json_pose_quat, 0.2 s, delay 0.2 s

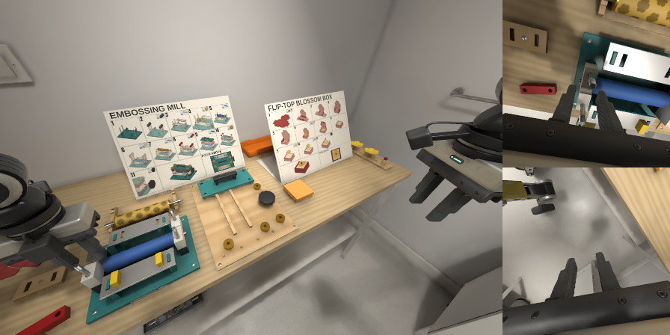R 332 -329 192, 0 0 -100, 100 -1 0, 31. L 287 336 88, 1 0 -100, 46 -89 0, 32. Base. Head 0 37. Camera 127 0 439, 80 0 -61, 0 -100 0
{"right": {"position": [0.332, -0.329, 0.192], "rotation": [0.001, 0.709, 0.705, 0.002], "gripper": 0.031}, "left": {"position": [0.287, 0.336, 0.088], "rotation": [0.001, -0.971, -0.237, -0.004], "gripper": 0.032}, "base": [0.000, 0.000, 0.000], "head": [-0.001, 0.650]}

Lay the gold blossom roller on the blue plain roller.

{"left": {"position": [0.303, 0.335, 0.135], "rotation": [0.000, -0.987, -0.160, -0.006], "gripper": 0.051}, "head": [-0.004, 0.651]}
